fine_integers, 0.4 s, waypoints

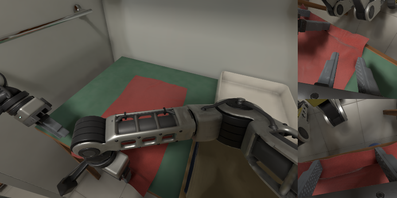R 220 146 793, 0 0 -100, 25 97 0, 90. L 273 325 858, -9 -61 -79, 8 79 -61, 30. Base. Head 11 46. Camera 119 16 1228, 68 14 -72, 20 -98 0
22028,14578,79349,3965,31123,-4,9018,27312,32522,85762,-1643,-29170,9955,2998,0,0,0,2001,7977

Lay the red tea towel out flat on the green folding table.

21505,14676,79149,3937,31172,78,8983,27299,32503,85730,-1658,-29164,9970,2998,1,-6,2,2006,7971
